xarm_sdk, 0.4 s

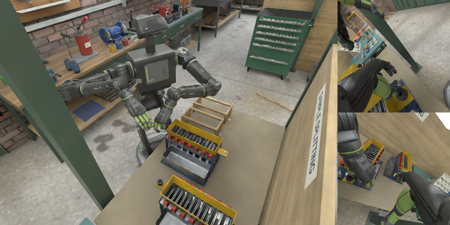R 404 -230 338, 0 0 -100, 94 35 0, 96, tips 15 -22 117, 21 116 118, 4 117 119, -12 117 115, -28 114 95. L 384 -115 213, 1 1 -100, -34 94 0, 35, tips 10 -27 123, 24 -76 125, 6 -77 125, -10 -40 66, -22 -39 60. Base. Camera 1117 -388 1024, -68 30 -67, 44 90 -5
right.set_servo_cartesian([403.8, -230.2, 338.4, -180.0, -0.1, 110.2])
right.set_gripper_position(850)
right.move_thumb(15.2, -22.1, 117.5)
right.move_index(21.4, 115.8, 118.2)
right.move_middle(4.0, 116.7, 119.5)
right.move_ring(-12.3, 116.6, 115.4)
right.move_little(-28.2, 113.8, 95.3)
left.set_servo_cartesian([383.8, -115.0, 212.6, 179.8, 0.4, -160.4])
left.set_gripper_position(309)
left.move_thumb(9.7, -26.6, 122.5)
left.move_index(23.6, -76.5, 125.0)
left.move_middle(6.1, -76.6, 124.9)
left.move_ring(-9.9, -40.2, 66.1)
left.move_little(-21.6, -38.8, 59.5)
base.move(0.0, 0.0, 0.0)

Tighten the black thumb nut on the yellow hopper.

right.set_servo_cartesian([402.3, -230.0, 339.0, -180.0, 0.0, 110.2])
right.move_thumb(15.6, -22.5, 117.1)
right.move_middle(3.8, 116.7, 119.3)
right.move_little(-27.9, 113.9, 94.7)
left.set_servo_cartesian([367.1, -112.5, 212.1, 179.8, 0.3, -160.2])
left.set_gripper_position(347)
left.move_thumb(21.3, -21.2, 124.4)
left.move_index(23.5, -77.0, 125.0)
left.move_middle(6.1, -76.5, 124.8)
left.move_ring(-9.9, -40.1, 66.0)
left.move_little(-21.3, -38.8, 59.6)
base.move(-0.3, -0.2, 0.0)
